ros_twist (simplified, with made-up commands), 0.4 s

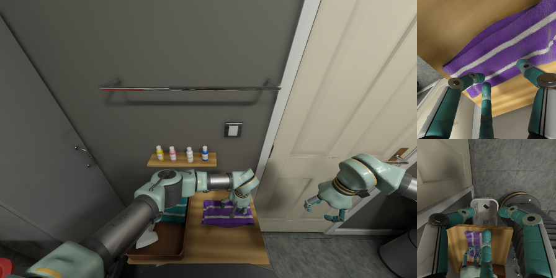R 397 -424 183, 9 0 -100, -86 51 -8, 51, tips 0 -34 147, 29 17 146, -29 17 147. L 475 -139 53, 12 0 -99, 1 100 1, 45, tips 0 68 147, 11 -6 146, -10 -6 146. Base. Head 0 35. Camera 114 -4 709, 82 0 -58, 0 -100 0

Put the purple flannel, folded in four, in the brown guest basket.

right_twist: {linear: {x: 0.000, y: 0.000, z: 0.000}, angular: {x: 0.00, y: 0.00, z: 0.00}}
right_gripper: {position: 0.052}
right_thumb: {thumb_x: 0.000, thumb_y: 0.000, thumb_z: 0.000}
right_index: {index_x: 0.000, index_y: 0.000, index_z: 0.000}
right_middle: {middle_x: 0.000, middle_y: 0.000, middle_z: 0.000}
left_twist: {linear: {x: -0.010, y: 0.000, z: -0.063}, angular: {x: 0.00, y: 0.00, z: 0.00}}
left_gripper: {position: 0.045}
left_thumb: {thumb_x: 0.000, thumb_y: 0.000, thumb_z: 0.000}
left_index: {index_x: 0.000, index_y: 0.000, index_z: 0.000}
left_middle: {middle_x: 0.000, middle_y: 0.000, middle_z: 0.000}
cmd_vel: {linear: {x: 0.000, y: 0.000}, angular: {z: 0.000}}
head: {pan: 0.00, tilt: 0.00}
